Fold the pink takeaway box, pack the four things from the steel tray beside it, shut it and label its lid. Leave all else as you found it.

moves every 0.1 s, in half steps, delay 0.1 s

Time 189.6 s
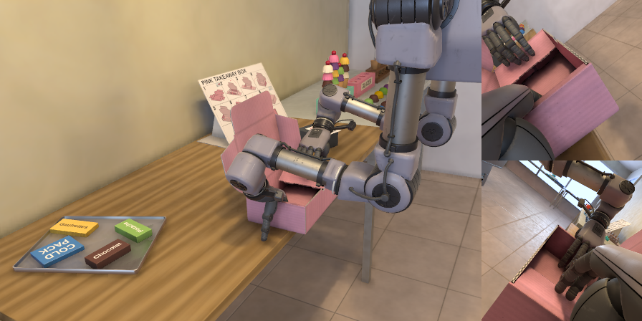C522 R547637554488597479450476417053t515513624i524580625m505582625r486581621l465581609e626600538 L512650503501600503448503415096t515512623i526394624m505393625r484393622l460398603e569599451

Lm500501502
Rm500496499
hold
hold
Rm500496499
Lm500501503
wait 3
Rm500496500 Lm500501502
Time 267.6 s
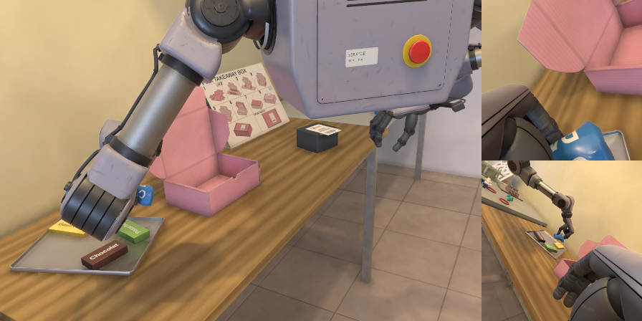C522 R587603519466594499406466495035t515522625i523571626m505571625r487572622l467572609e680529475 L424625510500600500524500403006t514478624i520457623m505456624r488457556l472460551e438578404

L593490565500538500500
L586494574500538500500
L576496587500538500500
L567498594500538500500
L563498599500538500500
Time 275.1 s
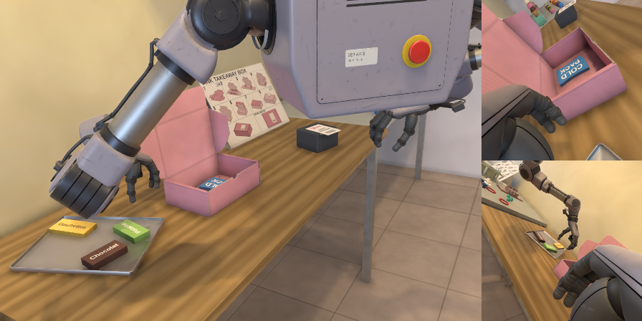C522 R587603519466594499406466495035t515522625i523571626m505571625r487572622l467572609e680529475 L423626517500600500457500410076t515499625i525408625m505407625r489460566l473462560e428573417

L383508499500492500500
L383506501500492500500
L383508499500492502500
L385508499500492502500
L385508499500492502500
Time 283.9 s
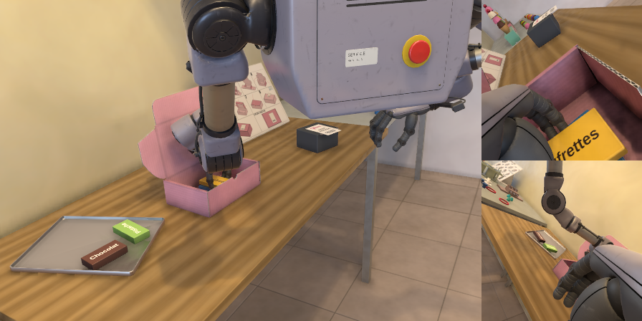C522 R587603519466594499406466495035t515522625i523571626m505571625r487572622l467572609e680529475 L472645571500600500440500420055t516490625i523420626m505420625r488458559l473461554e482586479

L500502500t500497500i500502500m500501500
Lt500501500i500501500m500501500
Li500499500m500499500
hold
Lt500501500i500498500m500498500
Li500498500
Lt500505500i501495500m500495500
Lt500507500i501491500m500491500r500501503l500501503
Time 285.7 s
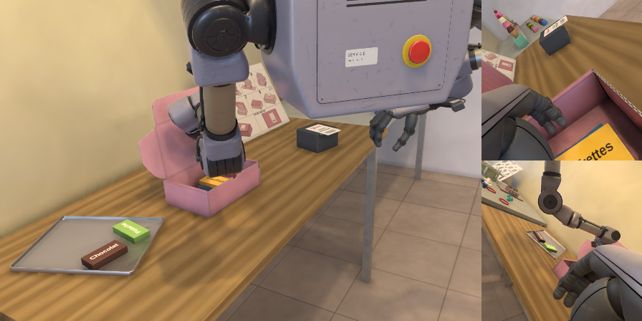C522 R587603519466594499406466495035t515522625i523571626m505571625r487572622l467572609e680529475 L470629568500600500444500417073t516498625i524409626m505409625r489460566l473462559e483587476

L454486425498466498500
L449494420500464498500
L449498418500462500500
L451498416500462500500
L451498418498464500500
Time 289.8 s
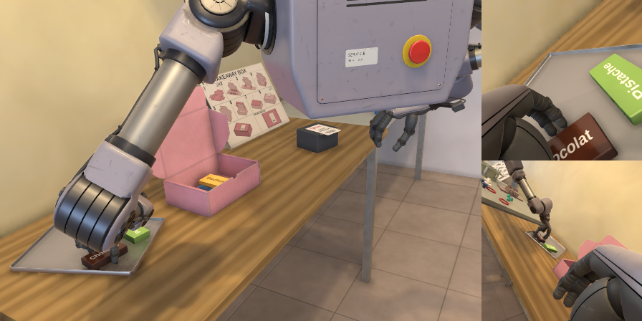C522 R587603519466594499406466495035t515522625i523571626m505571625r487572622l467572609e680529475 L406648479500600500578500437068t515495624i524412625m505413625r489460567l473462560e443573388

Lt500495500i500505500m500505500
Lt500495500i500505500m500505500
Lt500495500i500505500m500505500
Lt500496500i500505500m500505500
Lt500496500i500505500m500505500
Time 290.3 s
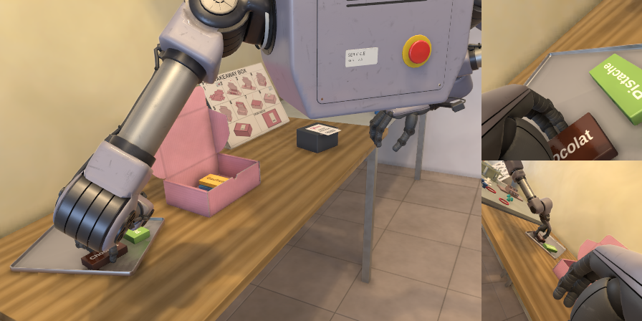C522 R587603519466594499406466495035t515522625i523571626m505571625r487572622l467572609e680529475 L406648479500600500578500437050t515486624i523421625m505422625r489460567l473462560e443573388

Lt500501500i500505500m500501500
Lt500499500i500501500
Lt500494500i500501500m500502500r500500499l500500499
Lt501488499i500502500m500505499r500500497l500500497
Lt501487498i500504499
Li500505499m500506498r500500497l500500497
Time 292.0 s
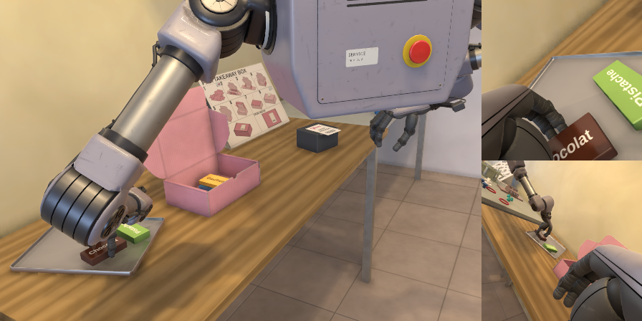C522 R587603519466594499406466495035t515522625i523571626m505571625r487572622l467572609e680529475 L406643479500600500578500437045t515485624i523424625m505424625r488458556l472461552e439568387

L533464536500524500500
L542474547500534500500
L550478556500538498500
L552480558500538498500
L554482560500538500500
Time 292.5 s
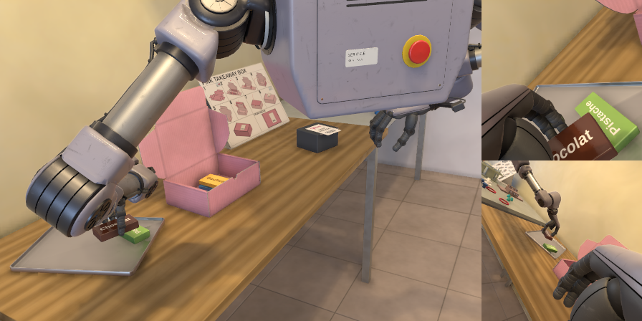C522 R587603519466594499406466495035t515522625i523571626m505571625r487572622l467572609e680529475 L414634488500600500562500422045t515485624i523424625m505424625r488458556l472461551e436567389

L554482560500540500500
L554482560500540500500
L550482558500540500500
L550482558500538500500
L550482560500538498500
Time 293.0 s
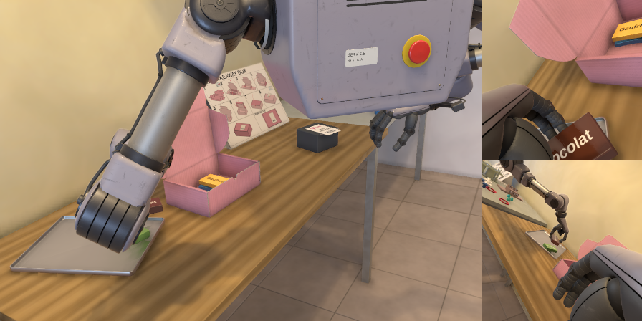C522 R587603519466594499406466495035t515522625i523571626m505571625r487572622l467572609e680529475 L428629504500600500531500405045t515485624i523424625m505424625r488458556l472461551e446581400

L550486562500540498500
L546488563500540500500
L543490565500538500500
L543494567500538500500
L541496569500538500500
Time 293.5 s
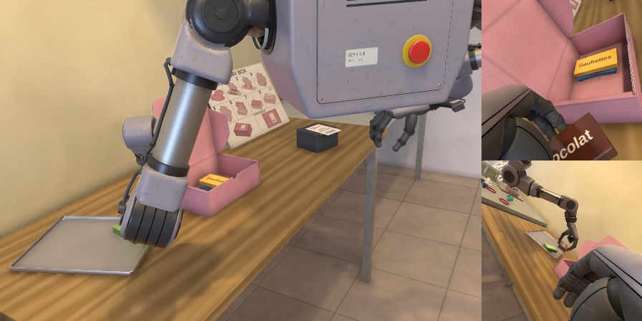C522 R587603519466594499406466495035t515522625i523571626m505571625r487572622l467572609e680529475 L440626520500600499497499400045t515485624i523424625m505424625r488458556l472461551e456592418

L539498570500538500500
L538498572500540500500
L536498572500540500500
L538500572502540498500t502487498m500506498r500499500l500499499
L535506566502536498500
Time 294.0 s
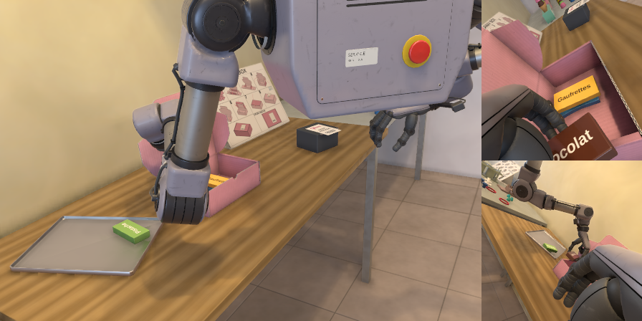C522 R587603519466594499406466495035t515522625i523571626m505571625r487572622l467572609e680529475 L450625538500600499463499407045t515485624i523424625m505424625r488458556l472461551e465596443

L529518555500532500500
L524532543500526500500
L514552526500516500500
L506564513
L502568504
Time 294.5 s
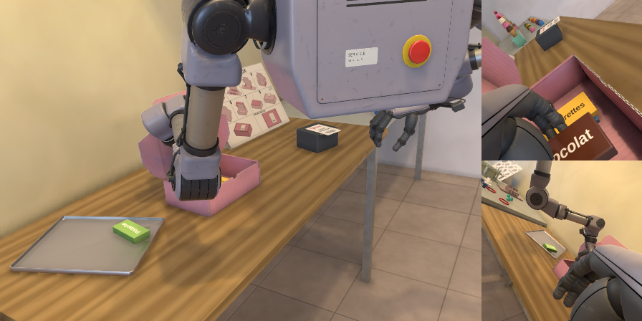C522 R587603519466594499406466495035t515522625i523571626m505571625r487572622l467572609e680529475 L457634551500600499440500420045t516485624i523424625m505424625r488457556l472460550e470593460

L502564500
L500558498
L498542498
L498522500
hold
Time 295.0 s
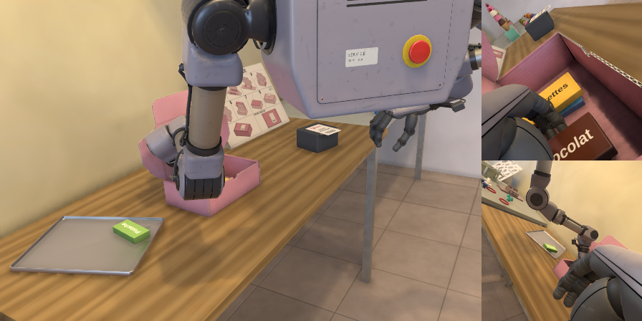C522 R587603519466594499406466495035t515522625i523571626m505571625r487572622l467572609e680529475 L457647551500600500440500420045t516485624i523424625m505424625r488457556l472460550e471593460

hold
L500500500
hold
Lt500491499i500504499m500504499
Lt500497500i500501500m500501500
Lt500501500i500499500m500499500
hold
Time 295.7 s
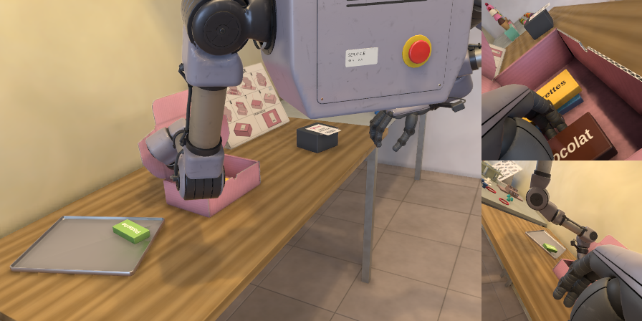C522 R587603519466594499406466495035t515522625i523571626m505571625r487572622l467572609e680529475 L457648552500600500440500420046t516485624i523424625m505424625r488457556l472460550e472593460

Lt500501500i500499500m500499500
Lt500501500i500499500m500499500
Lt500503500i500497500m500497500
Lt500506500i501493500m500493500r500501503l500501503
Lt500508500i501490500m500491500r500502506l500501504
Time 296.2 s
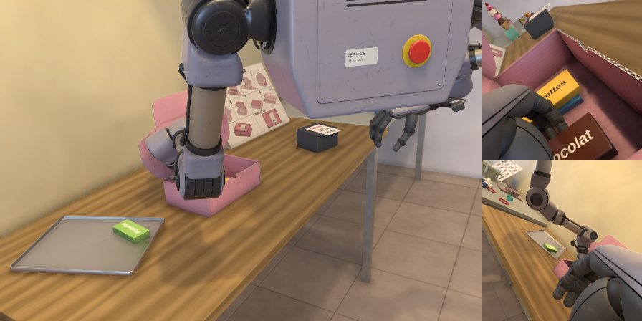C522 R587603519466594499406466495035t515522625i523571626m505571625r487572622l467572609e680529475 L457648552500600500440500420052t515488624i523421625m505421625r488457556l472460550e472593460

Lt500505500m500493500r500503507l500501504
Lm500496500r500502506l500501505
Li500499500
Lr500500502l500501504
hold
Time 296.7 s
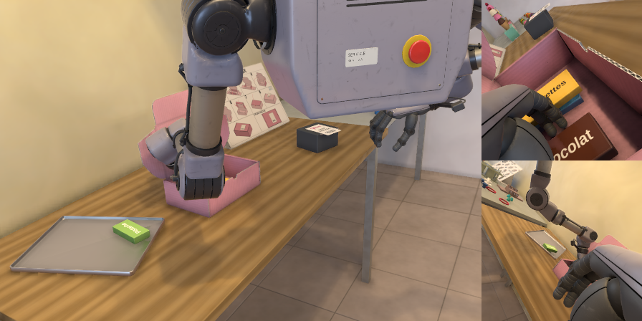C522 R587603519466594499406466495035t515522625i523571626m505571625r487572622l467572609e680529475 L457648552500600500440500420067t515494624i524412625m505412625r489460565l473461557e472593460

L500490500r500500501
L500454500
L498418498
L495408491
L489416479
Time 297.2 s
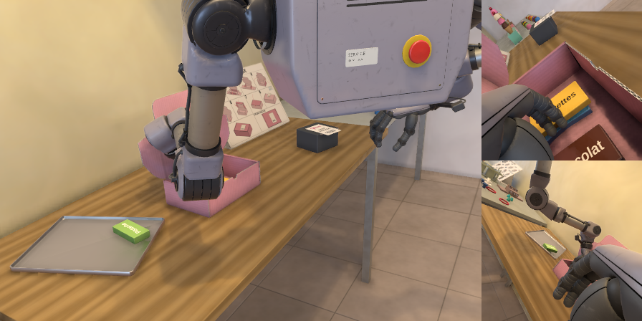C522 R587603519466594499406466495035t515522625i523571626m505571625r487572622l467572609e680529475 L457637551500600500440500420067t515494624i524412625m505412625r489460566l473462559e471593460

L478444456
L465464436500504500500
L455484417
L450492410498504500500
L448498408498504498500
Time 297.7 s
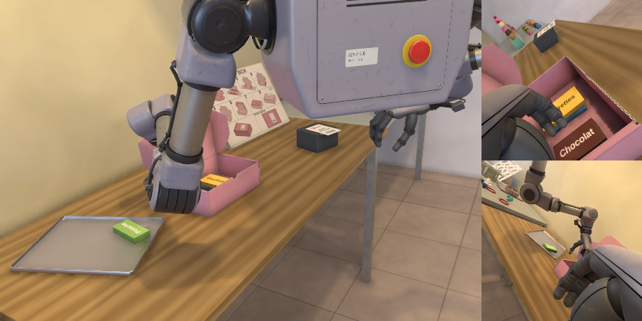C522 R587603519466594499406466495035t515522625i523571626m505571625r487572622l467572609e680529475 L449626537499600500439500421067t515494624i524412625m505412625r489460566l473462559e460594447

L444498410500506498500
L437502417
L430504426500504500500
L424508439500504498500
L417512448500504498500
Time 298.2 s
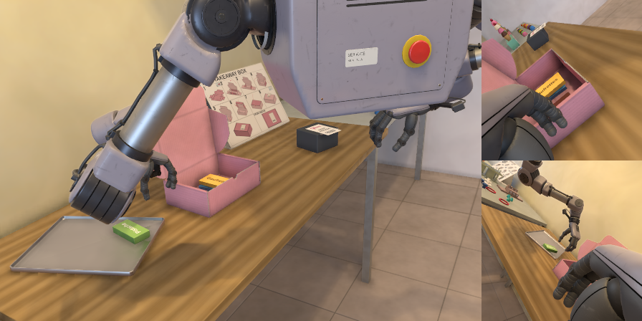C522 R587603519466594499406466495035t515522625i523571626m505571625r487572622l467572609e680529475 L434626516500600500436500423067t515494624i524412625m505412625r489460566l473462559e435580421

L407516454500504500500
L416516460500504500500
L449510476
L481504492
hold
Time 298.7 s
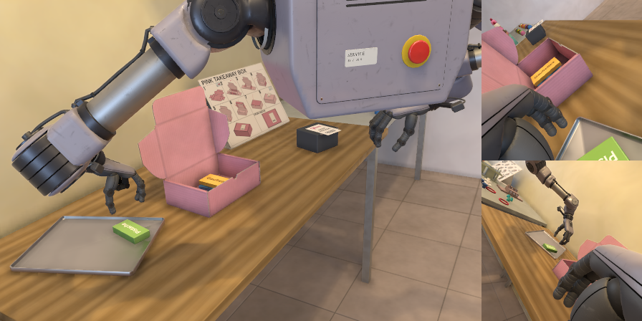C522 R587603519466594499406466495035t515522625i523571626m505571625r487572622l467572609e680529475 L416629506500600500434500425067t515494624i524412625m505412625r489460566l473462559e419562414

hold
L504532499t500498500i500502500m500502500
L506564501t500496500
L510574503t500492500i500504500m500504500r500499498l500500498
L506564501t500499500i500501500m500501500r500499500l500501500
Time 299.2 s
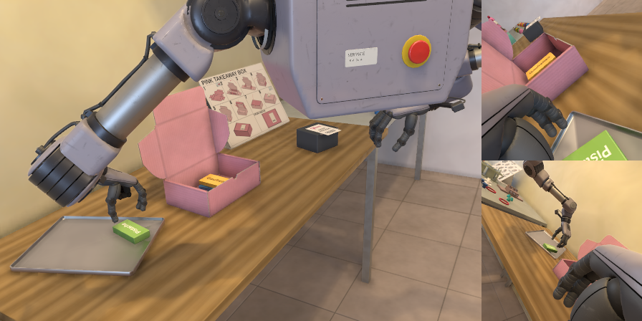C522 R587603519466594499406466495035t515522625i523571626m505571625r487572622l467572609e680529475 L417637506501600500434500425063t515492624i524414625m505414625r489460566l473462559e423568416

L500552500r500500501
L500546498m500499500
L502530500l500500501
hold
hold
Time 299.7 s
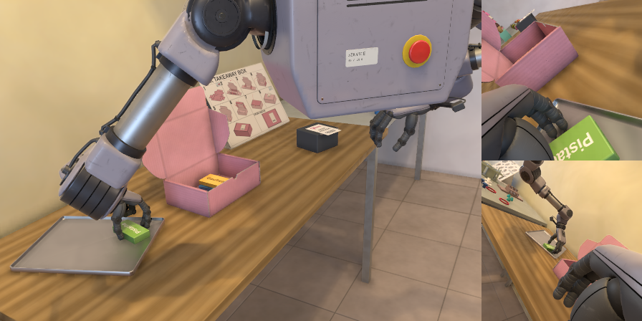C522 R587603519466594499406466495035t515522625i523571626m505571625r487572622l467572609e680529475 L417649506501600500434500425062t515492624i524414625m505415625r489460566l473463559e431577420

L498498500
hold
hold
L498500500
hold
L498498500
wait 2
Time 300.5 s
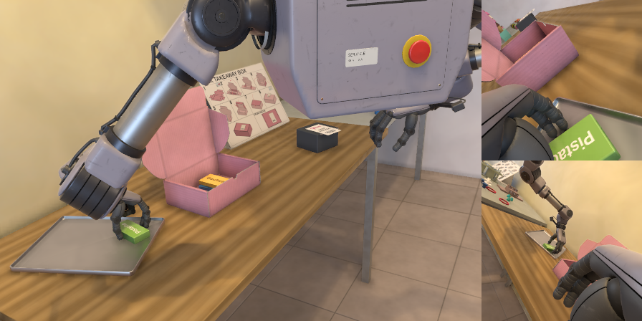C522 R587603519466594499406466495035t515522625i523571626m505571625r487572622l467572609e680529475 L417648506500600500434500425062t515492624i524414625m505415625r489460566l473463560e431577420

hold
Lt500497500i500503500m500503500
Lt500495500i500505500m500505500
Lm500505500
Lt500496500i500505500m500505500
Lt500496500i500505500m500505500
Lt500496500i500505500m500505500
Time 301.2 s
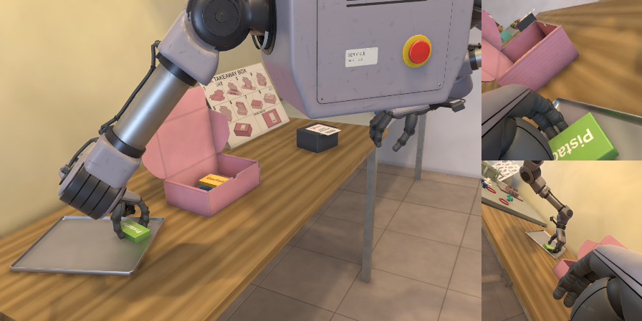C522 R587603519466594499406466495035t515522625i523571626m505571625r487572622l467572609e680529475 L417648506500600500434500425051t515487624i523421625m505421625r489460566l473463560e431577420

Lt500496500i500505500m500505500
Lt499500500i500501500m500501500
Lt500495499i500501499m500501499r500500499l500500499
Lt500490499i500503500m500503499r500500497l500500498
Lt501487498i500505499m500505498l500500497
Lt501489499m500506499r500500497
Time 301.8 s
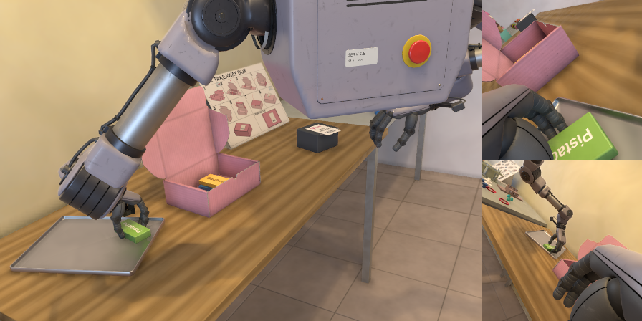C522 R587603519466594499406466495035t515522625i523571626m505571625r487572622l467572609e680529475 L417648506500600500434500425047t515485624i523423625m505423625r489460565l473463559e431577420

Lt501488499i499507499m500507499r500500497l500500497
Lr500500497
Lr500500497l500500498
Lr500499497l500500498
hold
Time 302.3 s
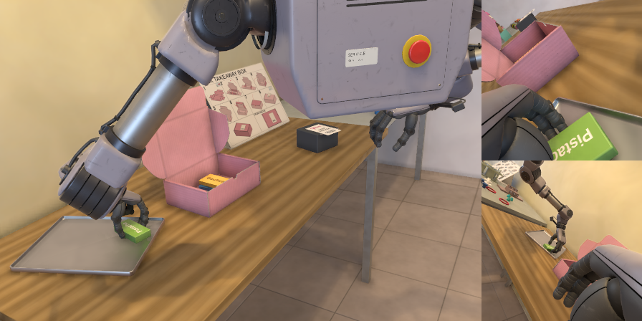C522 R587603519466594499406466495035t515522625i523571626m505571625r487572622l467572609e680529475 L417648506500600500434500425045t515484625i523424625m505424625r489460560l473463555e431577420

Lr500499497l500499498
hold
hold
L500486500r500499499l500499499
L500460500
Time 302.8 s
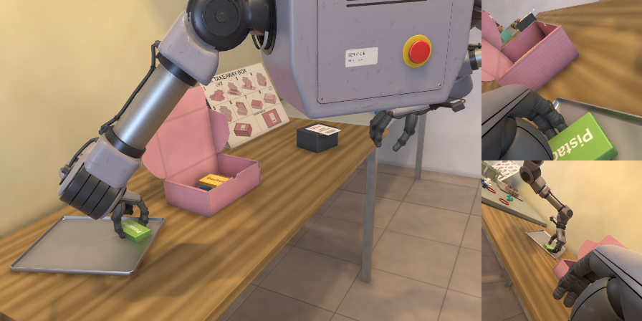C522 R587603519466594499406466495035t515522625i523571626m505571625r487572622l467572609e680529475 L417648506500600500434500425045t515484625i523424625m505424625r488459557l473462552e431577420

L506440503
L521436509
L545440520500498500500t502488498r500499500l500499499
L569448531500496500500
L584456544
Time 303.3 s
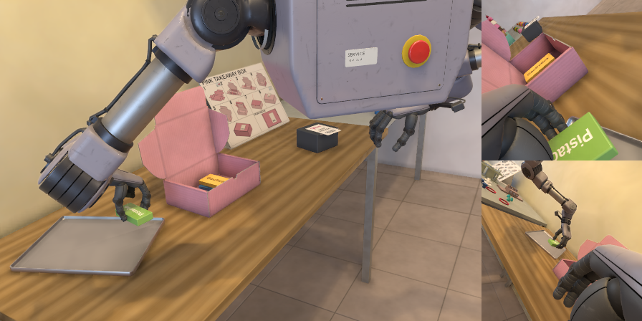C522 R587603519466594499406466495035t515522625i523571626m505571625r487572622l467572609e680529475 L421635508500600500434500425045t515484625i523424625m505424625r488458556l472461551e426572416

L586462553500496498500
L579470566500494498500
L573478579500494500500
L568486590500496500500
L561494601500496500500
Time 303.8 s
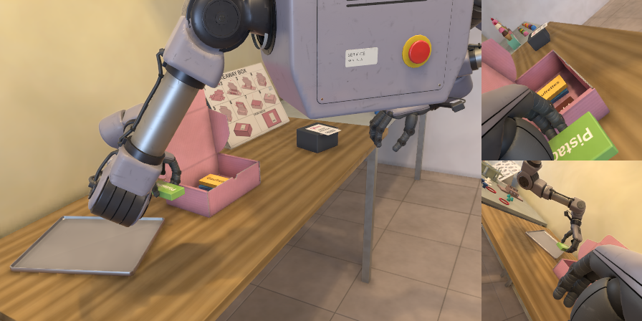C522 R587603519466594499406466495035t515522625i523571626m505571625r487572622l467572609e680529475 L441626523500600500437500422045t516484624i523424625m505424625r488457556l472460551e443587428

L556500602500496500500
L551504598500496502500
L545518583500496502500
L530538557t500488498
L516554528
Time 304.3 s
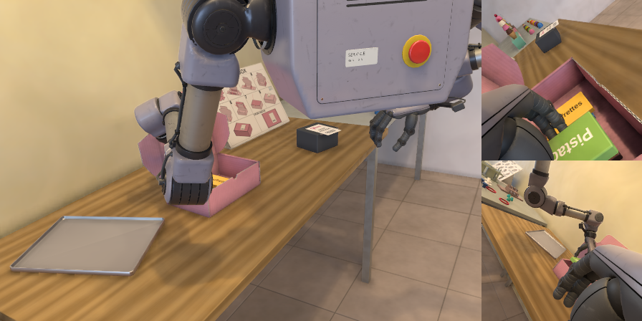C522 R587603519466594499406466495035t515522625i523571626m505571625r487572622l467572609e680529475 L455627548500600500440500420045t516484624i523424625m505424625r488457556l472460551e467593457

L505564509
L500562502
L500554498
L498536500
L498518500
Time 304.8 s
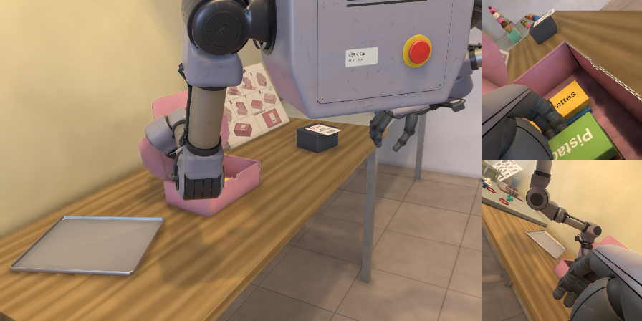C522 R587603519466594499406466495035t515522625i523571626m505571625r487572622l467572609e680529475 L457641552500600499440500420045t515484624i523424625m505424625r488457556l472460551e471593460

hold
hold
L500500498
Lt500494500i500503500m500503500
Lt500501500i500501500m500501500
Li500499500m500499500
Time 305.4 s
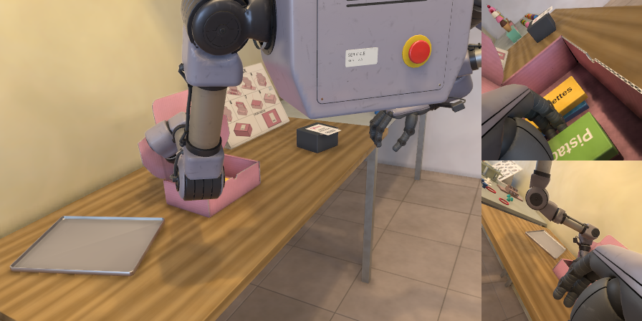C522 R587603519466594499406466495035t515522625i523571626m505571625r487572622l467572609e680529475 L457644552500600500441500420046t515485624i523424625m505424626r488457556l472460551e471593460

hold
Lt500500499i500499500m500499500
L500500500t500501500i500499500m500499500
Lt500505500i501494500m500494500
Lt500508501i501491500m500490500r500502504l500501504
Lt500506500i501492500r500503506
Lr500503507l500501505
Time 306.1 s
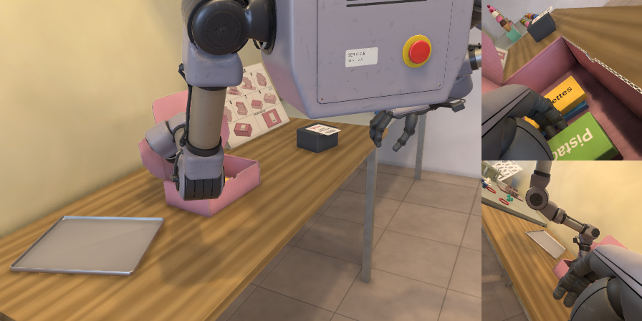C522 R587603519466594499406466495035t515522625i523571626m505571625r487572622l467572609e680529475 L457644552500600500441500420062t515492624i524416625m505415626r488458558l472461553e471593460

Li500498500r500501506l500501504
Ll500501504
Ll500501503
Lr500500501
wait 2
L500480500
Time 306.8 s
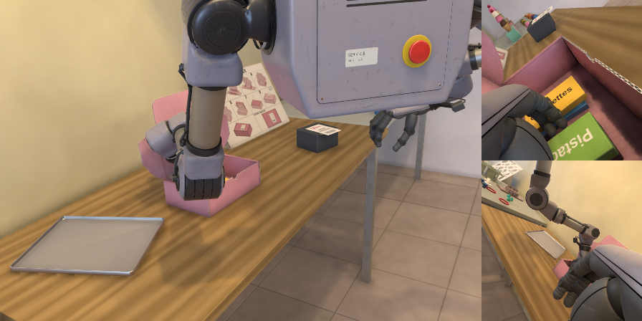C522 R587603519466594499406466495035t515522625i523571626m505571625r487572622l467572609e680529475 L457644552500600500441500420066t515494624i524413625m505413626r489460566l473462559e472593460

L500446500
L498424496
L494420489
L490434473501496494500
L484448454504488483500
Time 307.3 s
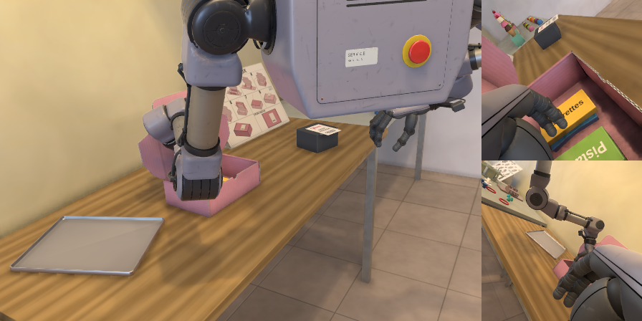C522 R587603519466594499406466495035t515522625i523571626m505571625r487572622l467572609e680529475 L457630551499600500441500420066t515494624i524413625m505413626r489460566l473462559e470593459

L475464433505482477500
L469476419507480475500
L471484415507480475500
L471484413507480473500
L468484411507480473500
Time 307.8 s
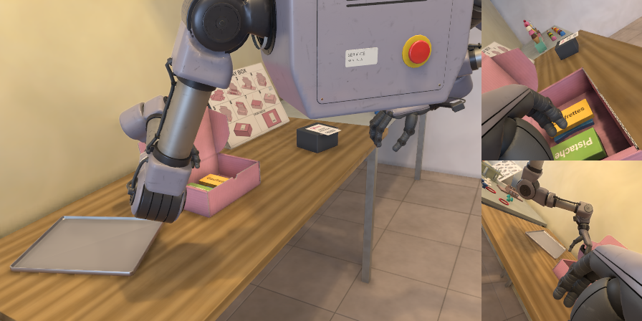C522 R587603519466594499406466495035t515522625i523571626m505571625r487572622l467572609e680529475 L452621535516599506454513412066t515494624i524413625m505413626r489460566l473462559e451591435

L468484411507480473500
L477486430505484477500
L489492465502490488500
hold
L502502502
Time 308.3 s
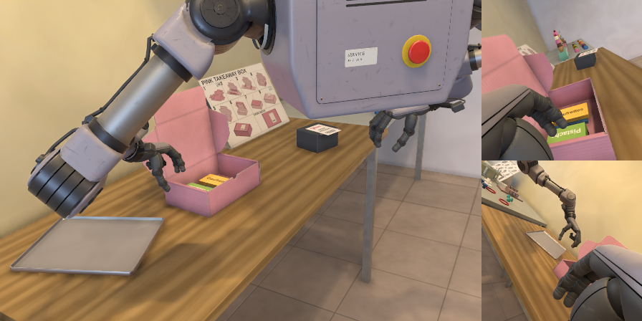C522 R587603518466594499406466495035t515522625i523571626m505571625r487572622l467572609e680529475 L446617516533593514471524408066t515494624i524413625m505413626r489460566l473462559e427569407

hold
hold
hold
hold
hold
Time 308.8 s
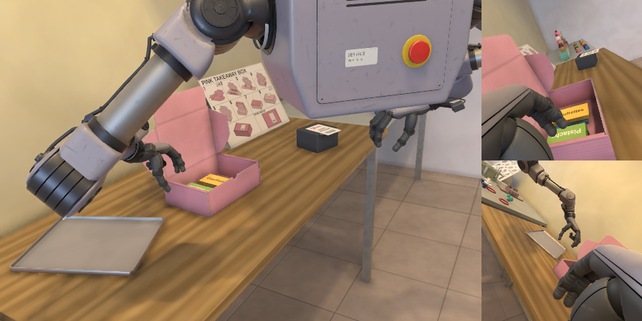C522 R587603519466594499406466495035t515522625i523571626m505571625r487572622l467572609e680529475 L447617517533593515471525408066t515494624i524413625m505413626r489460566l473462559e426569407

hold
L502500502 B503500503
B511499513
B523498528
B536497544
B547497556
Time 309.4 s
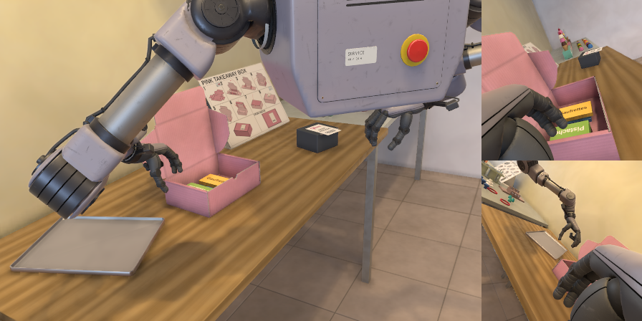C522 R584603524466594497406466492035t515522625i523571626m505571625r487572622l467572609e678529484 L443618517532593516474524406066t515494624i524413625m505413626r489460566l473462559e427569407

B555497565
B561498572
B564498577
B564498577
B562498575
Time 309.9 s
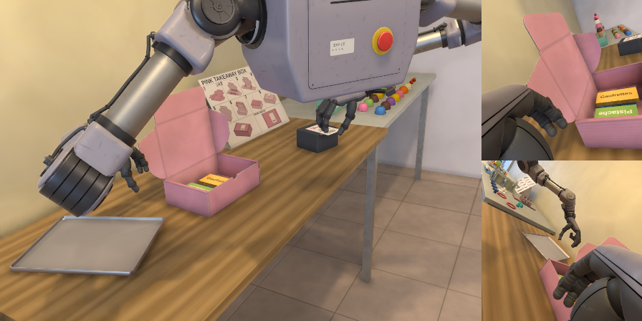C522 R555603559467594490411466470035t515522625i523571626m505571625r487572622l467572609e656529541 L420617519528593523497525403066t515494624i524413625m505413626r489460566l473462559e430569408

B556498567
B549498559
B539498547
B527498533
B515498519
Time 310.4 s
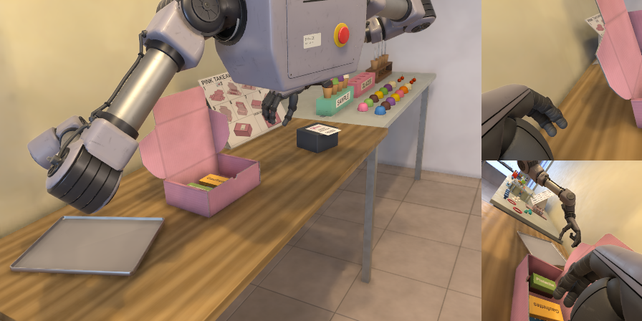C522 R519603585471594482420466451035t515522625i523571626m505571625r487572622l467572609e622529591 L397617516522593529519525405066t515494624i524413625m505413626r489460566l473462559e433569410

hold
hold
hold
hold
L498500500
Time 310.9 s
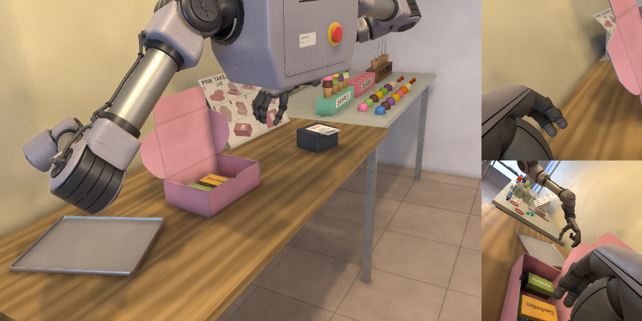C522 R515603587471594481422466448035t515522625i523571626m505571625r487572622l467572609e616529597 L395617514521593529522525406066t515494624i524413625m505413626r489460566l473462559e434569410

hold
hold
hold
hold
R500490500e500490500 L500490500e500490500
R500476500e500476500 L500474500e500476500
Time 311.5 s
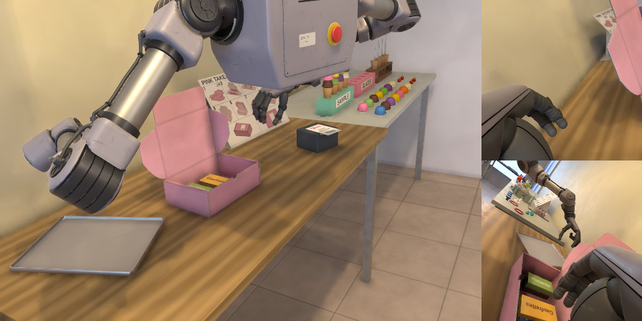C522 R515603587471594481422466448035t515522625i523571626m505571625r487572622l467572609e616529597 L395617514521593529522525406066t515494624i524413625m505413626r489460566l473462559e434569410

R500458500e497450506 L500458500e498460498
R500448500e490424517 L500450500e496450497
R502446500e488418520 L500448500e493448495
R500452500e495440509 L500452500e498452498
R500458500e500458500 L500458500e500458500
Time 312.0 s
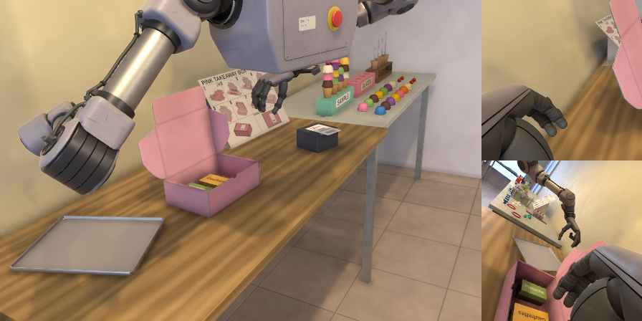C522 R514592587471594482422466448035t515522625i523571626m505571625r487572622l467572609e615514600 L395607514521593529522525406066t515494624i524413625m505413626r489460566l473462559e432558409

R500460498e502464498 L500460500e502460502
R502464500e507480489 L500464500e504464503
R502480500e513510476 L500480500e509478507
Re510516483
hold
